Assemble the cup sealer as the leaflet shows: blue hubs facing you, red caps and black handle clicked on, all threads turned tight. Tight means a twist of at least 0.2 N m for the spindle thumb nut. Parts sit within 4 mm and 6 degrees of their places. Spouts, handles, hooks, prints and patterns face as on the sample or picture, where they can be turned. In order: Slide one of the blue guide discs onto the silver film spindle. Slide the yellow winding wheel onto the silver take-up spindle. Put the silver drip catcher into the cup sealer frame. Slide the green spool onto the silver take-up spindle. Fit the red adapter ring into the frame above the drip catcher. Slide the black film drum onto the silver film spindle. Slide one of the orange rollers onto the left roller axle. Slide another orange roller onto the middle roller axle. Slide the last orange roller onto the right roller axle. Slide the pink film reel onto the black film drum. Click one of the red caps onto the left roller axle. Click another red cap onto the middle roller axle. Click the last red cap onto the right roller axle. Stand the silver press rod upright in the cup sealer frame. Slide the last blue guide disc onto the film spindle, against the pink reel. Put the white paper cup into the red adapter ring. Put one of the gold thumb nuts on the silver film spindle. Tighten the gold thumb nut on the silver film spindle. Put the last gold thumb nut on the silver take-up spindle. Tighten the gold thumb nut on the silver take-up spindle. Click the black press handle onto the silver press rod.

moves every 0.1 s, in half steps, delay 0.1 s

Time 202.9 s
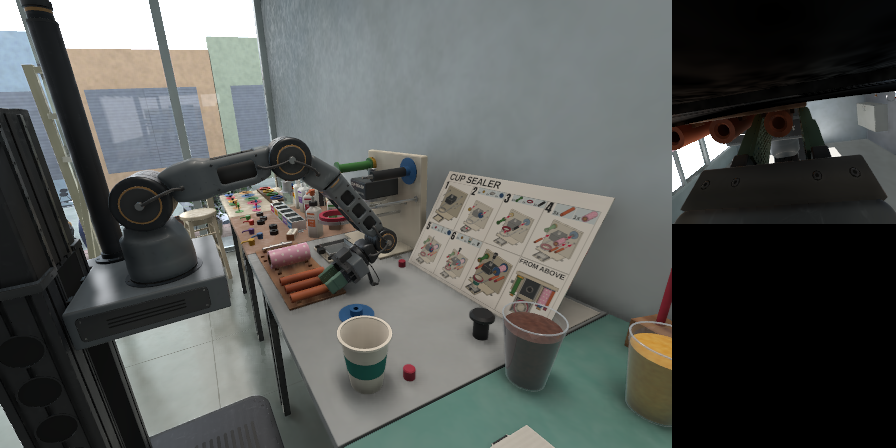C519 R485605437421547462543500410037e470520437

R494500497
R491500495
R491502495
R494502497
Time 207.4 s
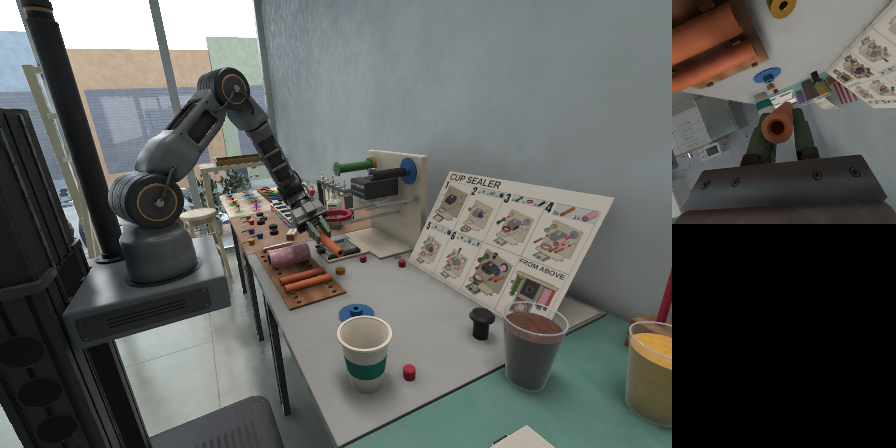C519 R487578461556555438582476552023e430478456

R498472547499462494500
R498474549499464494500
R498474549497464494500
R496476551497464494500
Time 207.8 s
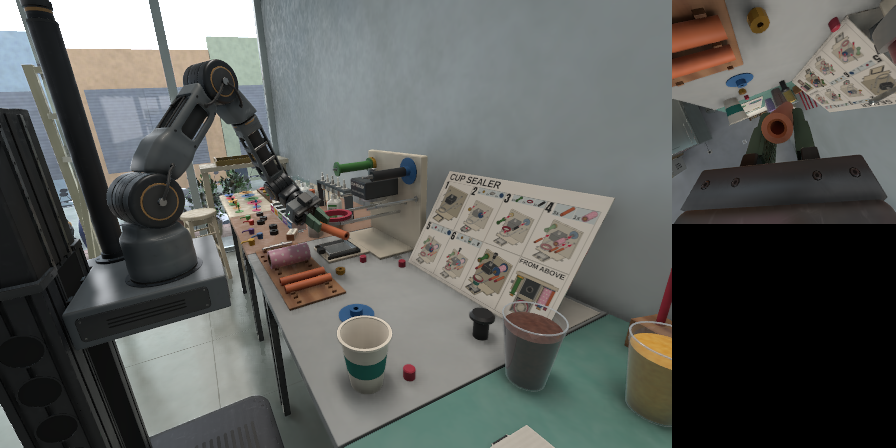C519 R486572472574551456563473573023e424474455

R495476553499464494500
R493478555499462494500
R491480558499462494500
R492482560501464494500
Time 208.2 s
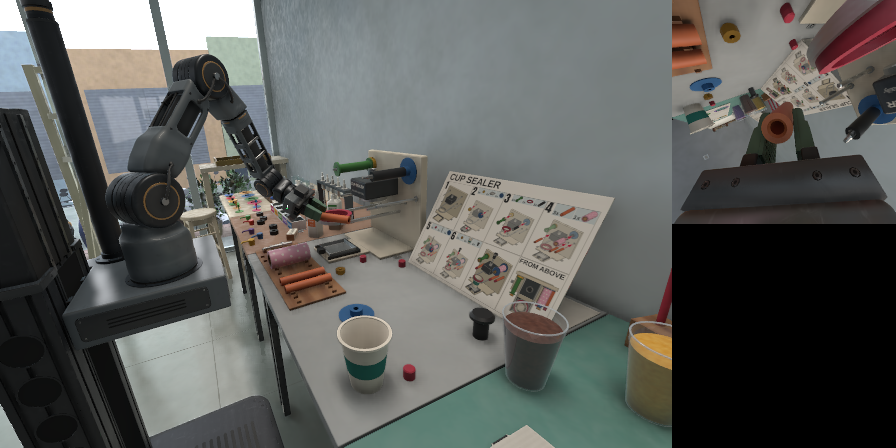C519 R485567484585547478538472588023e419472454

R490486562501464494500
R488488562499462494500
R486492562499462496500
R484496563500462498500
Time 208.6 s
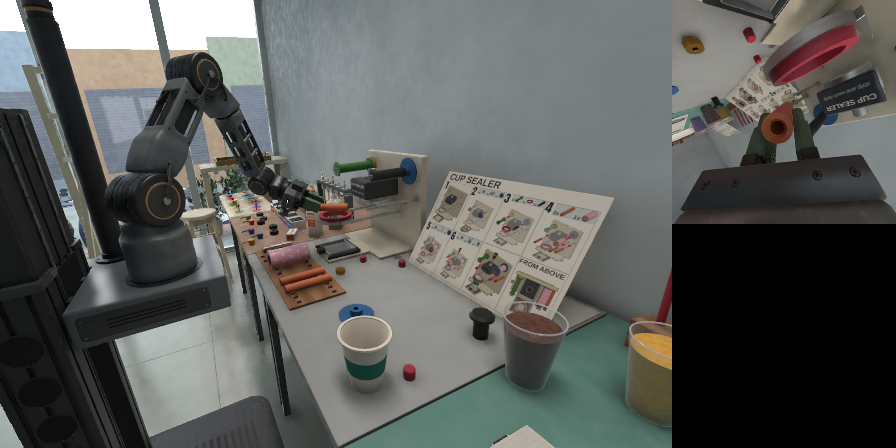C519 R482564498590543503511471595023e417471454

R482498565500462498500
R480502565500464498500
R478504563498464500500
R479508559498464500500
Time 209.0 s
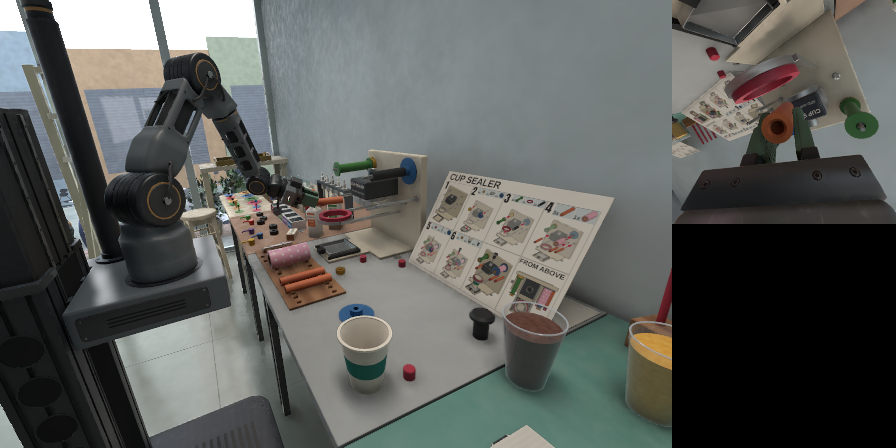C519 R478564512586542528483472594023e416472456

R485510552498468500500
R492510547496474501500
R499508538496480501500
R505504526498488500500
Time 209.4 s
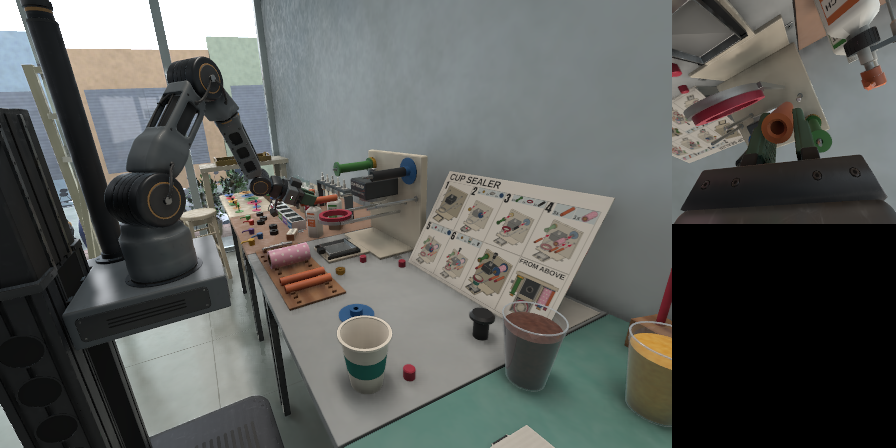C519 R475566524578544545463474589023e417474458

R510502513500494502500
R509500505
hold
hold
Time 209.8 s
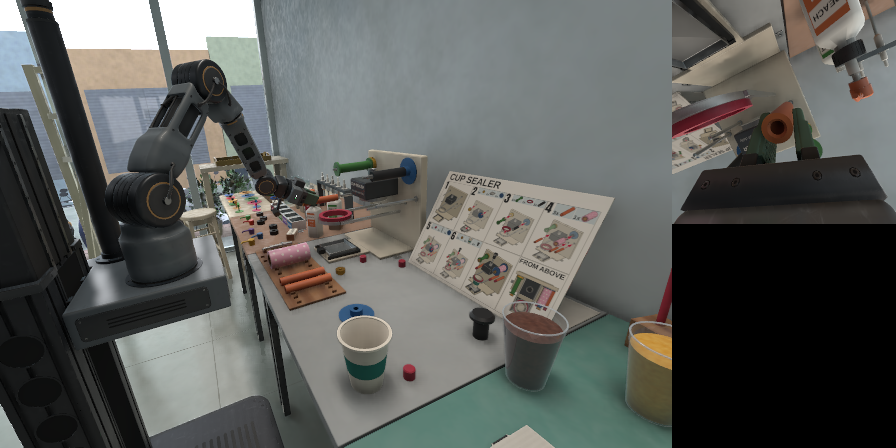C519 R476567527575545548459474588023e418474458

hold
hold
R507498505502500498500
R515498508
R519500508
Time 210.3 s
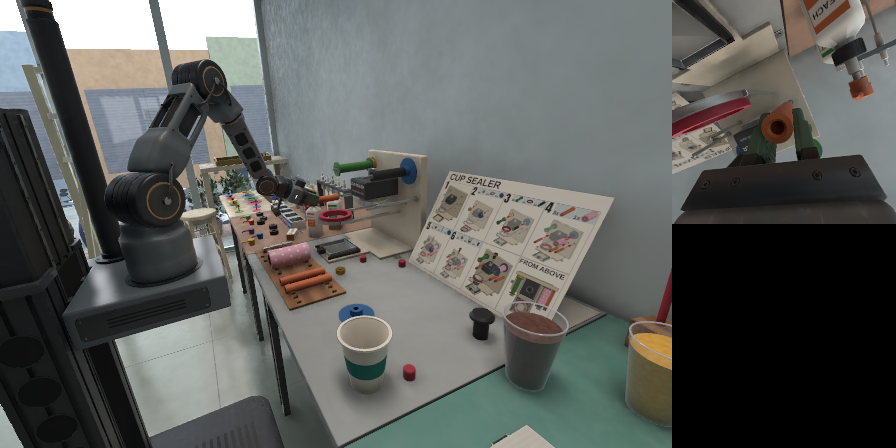C519 R477566527576543549459474587023e419475459

R519500508
R524498511
R530500512
R537500517
